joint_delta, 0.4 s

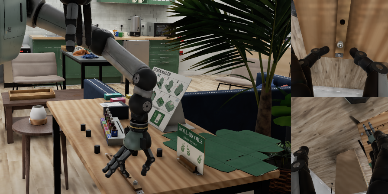R joints 165 55 -134 131 -84 42 63, 365 -306 498, 0 0 -100, 0 100 0, 126, tips 0 -75 145, 23 74 147, 0 74 147, -23 74 147. L joints 69 -5 -100 53 -71 -9 -12, 524 -55 55, -4 -2 -100, 94 35 -4, 41, tips 0 30 145, 23 -99 132, 0 -29 146, -23 -102 129. Torso joints 851. Base. Camera 486 -1164 566, 5 97 -22, 100 -5 3

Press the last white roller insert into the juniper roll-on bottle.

R500501499500500500499500t500500500i500500500m500500500r500500500 L500496500496502498503501t500500500i500497497m500500500r500501501 B500500500
